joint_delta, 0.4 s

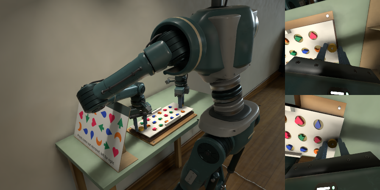R joints 76 41 -121 117 -122 61 -114, 314 -162 52, 1 0 -100, 38 -92 0, 35. L joints 53 46 -92 117 53 -77 51, 321 163 57, 0 1 -100, 43 91 1, 35. Torso joints 459. Base. Camera -374 764 628, 68 -62 -40, -70 -71 -9

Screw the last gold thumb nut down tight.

R572459408499521436058500 L440500569498481470818500 T501 B500500500
